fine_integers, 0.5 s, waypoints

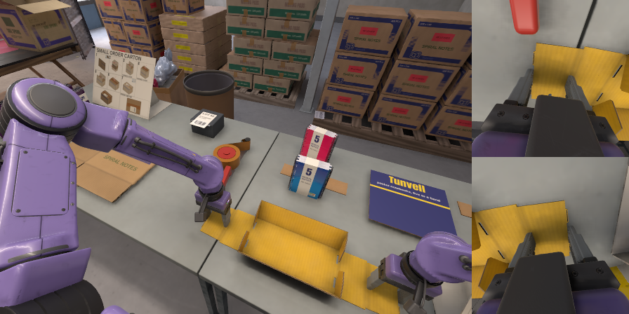R 456 -222 14, 0 5 -100, 2 -100 -5, 61. L 448 262 14, 0 -6 -100, 1 -100 6, 60. Base. Head 26 43. Camera 124 36 637, 66 32 -68, 44 -90 0
45620,-22211,1417,-30876,-271,13,6117,44843,26229,1433,30832,168,18,6043,0,0,0,4547,7429

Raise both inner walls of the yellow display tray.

45690,-21818,2205,-30920,-245,4,6035,44880,25899,2225,30894,180,40,5950,-1,0,2,4548,7429
